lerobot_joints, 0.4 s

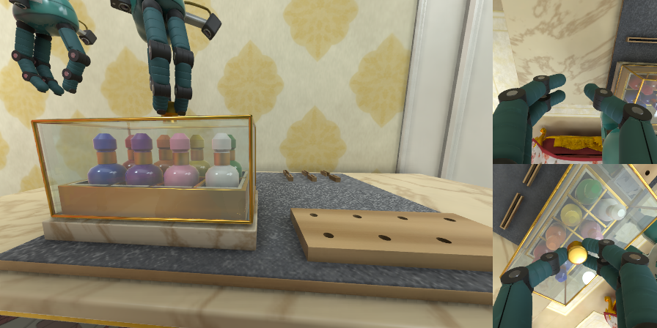R joints 153 23 -89 82 -55 87 45, 394 129 965, -3 -6 -100, -75 -66 7, 14, tips 0 -15 144, 12 17 146, -12 16 146. L joints 145 98 -89 99 -67 106 -56, 465 373 1021, 1 -1 -100, 0 -100 1, 22, tips 0 20 145, 12 -19 146, -12 -19 147. Torso joints 338. Base. Head 5 8. Camera 182 8 918, 99 9 -14, 9 -100 0
{"right_j1.pos": 153.2, "right_j2.pos": 23.5, "right_j3.pos": -89.3, "right_j4.pos": 81.8, "right_j5.pos": -54.6, "right_j6.pos": 87.4, "right_j7.pos": 45.3, "right_grip.pos": 11, "right_thumb_x.pos": 0.0, "right_thumb_y.pos": -15.3, "right_thumb_z.pos": 144.0, "right_index_x.pos": 11.5, "right_index_y.pos": 16.5, "right_index_z.pos": 146.0, "right_middle_x.pos": -11.5, "right_middle_y.pos": 15.6, "right_middle_z.pos": 145.9, "left_j1.pos": 144.9, "left_j2.pos": 97.6, "left_j3.pos": -89.5, "left_j4.pos": 99.4, "left_j5.pos": -67.4, "left_j6.pos": 106.2, "left_j7.pos": -55.9, "left_grip.pos": 17, "left_thumb_x.pos": 0.0, "left_thumb_y.pos": 20.0, "left_thumb_z.pos": 145.4, "left_index_x.pos": 11.5, "left_index_y.pos": -19.0, "left_index_z.pos": 146.4, "left_middle_x.pos": -11.5, "left_middle_y.pos": -19.2, "left_middle_z.pos": 146.8, "t1.pos": 337.5, "forward.pos": 0.0, "left.pos": 0.0, "turn_left.pos": 0.0, "pan.pos": 5.0, "tilt.pos": 8.0}

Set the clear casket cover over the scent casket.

{"right_j1.pos": 153.0, "right_j2.pos": 23.5, "right_j3.pos": -89.4, "right_j4.pos": 82.2, "right_j5.pos": -54.8, "right_j6.pos": 87.1, "right_j7.pos": 45.6, "right_grip.pos": 8, "right_thumb_x.pos": 0.0, "right_thumb_y.pos": -16.4, "right_thumb_z.pos": 144.1, "right_index_x.pos": 11.5, "right_index_y.pos": 17.5, "right_index_z.pos": 146.0, "right_middle_x.pos": -11.5, "right_middle_y.pos": 16.6, "right_middle_z.pos": 145.8, "left_j1.pos": 144.9, "left_j2.pos": 97.7, "left_j3.pos": -89.5, "left_j4.pos": 99.4, "left_j5.pos": -67.4, "left_j6.pos": 106.2, "left_j7.pos": -55.9, "left_grip.pos": 18, "left_thumb_x.pos": 0.0, "left_thumb_y.pos": 19.2, "left_thumb_z.pos": 145.3, "left_index_x.pos": 11.5, "left_index_y.pos": -19.5, "left_index_z.pos": 146.3, "left_middle_x.pos": -11.5, "left_middle_y.pos": -19.3, "left_middle_z.pos": 146.8, "t1.pos": 337.6, "forward.pos": 0.0, "left.pos": -0.1, "turn_left.pos": 0.0, "pan.pos": 4.9, "tilt.pos": 8.0}
